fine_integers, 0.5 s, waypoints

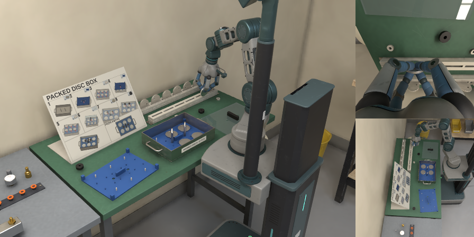R 501 -278 90, 20 -2 -98, 75 65 14, 10, tips 0 -13 156, 13 0 157, 0 15 156, -15 0 157. Base. Camera -650 1221 1022, 57 -64 -51, -74 -67 0
50131,-27839,8983,12430,26705,1005,986,0,-1347,15640,1308,0,15665,0,1540,15635,-1472,0,15686,0,0,0

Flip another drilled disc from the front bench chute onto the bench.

43962,-25882,6448,11251,24080,2348,0,0,-390,15146,-214,0,14785,0,66,14838,216,0,14775,1,1,1
